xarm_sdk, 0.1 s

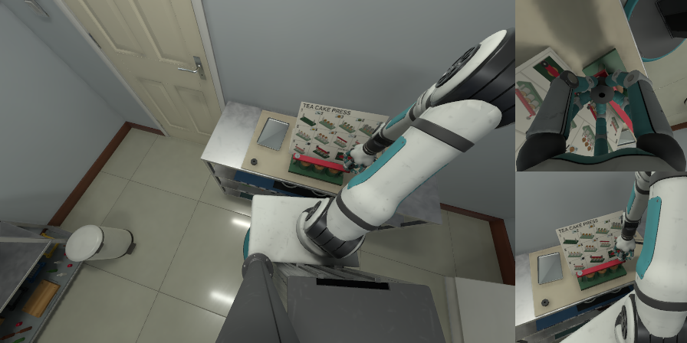R 397 -249 158, 0 0 -100, 16 99 0, 32, tips 0 -22 146, 24 -8 146, 15 20 146, -14 20 146, -22 -7 146. Base. Camera 1 189 920, 40 2 -91, 6 -100 0
arm.set_servo_cartesian([397.1, -249.4, 158.3, 180.0, -0.1, 171.0])
arm.set_gripper_position(171)
arm.move_thumb(0.0, -22.3, 146.3)
arm.move_index(23.6, -7.8, 146.0)
arm.move_middle(14.7, 20.1, 146.2)
arm.move_ring(-14.4, 19.9, 146.1)
arm.move_little(-22.2, -6.7, 146.2)
base.move(0.0, 0.0, 0.0)

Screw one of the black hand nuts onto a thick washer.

arm.set_servo_cartesian([397.2, -249.5, 149.6, 180.1, 0.0, 171.0])
arm.set_gripper_position(93)
arm.move_thumb(0.0, -7.2, 139.0)
arm.move_index(3.3, 1.0, 134.8)
arm.move_middle(0.6, 2.1, 134.1)
arm.move_ring(0.7, 2.2, 133.7)
arm.move_little(-0.3, -1.8, 133.3)
